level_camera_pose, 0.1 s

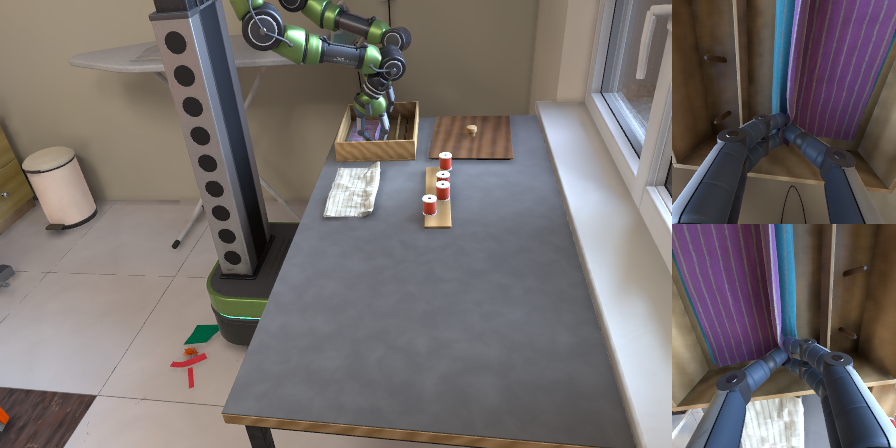R 40 684 1440, 7 100 -1, 99 -7 -16, 0, tips 0 -4 147, 12 7 148, -12 5 147. L 75 684 1646, 6 100 -1, -98 6 16, 0, tips 0 7 147, 12 -6 148, -12 -5 147. Base. Camera 729, -6 55 83, 99 11 0
R510671610507600499599493484000t500500500i500500500m500500500 L519671662506600499402506516000t500500500i500500500m500500500 B500500500

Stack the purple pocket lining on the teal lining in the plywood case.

R512673609505600499599495484000t500524486i500480490m500482491 L521673661505600500401505516000t500475486i500520489m500518491
